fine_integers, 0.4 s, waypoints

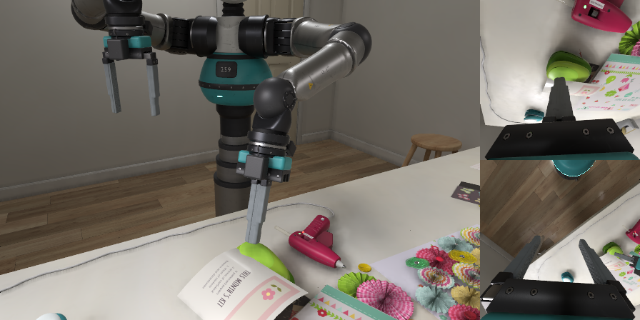R 458 -63 243, 0 0 -100, 0 100 0, 80. L 581 221 73, 33 -6 -94, 19 98 1, 0. Camera 1053 348 401, -89 -28 -37, -30 95 -1
45815,-6286,24342,8,31411,6,8000,58083,22113,7252,2682,27841,-366,0

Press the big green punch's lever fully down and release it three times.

45813,-6294,24344,12,31411,9,8000,56335,22455,12604,2674,27827,-376,5012
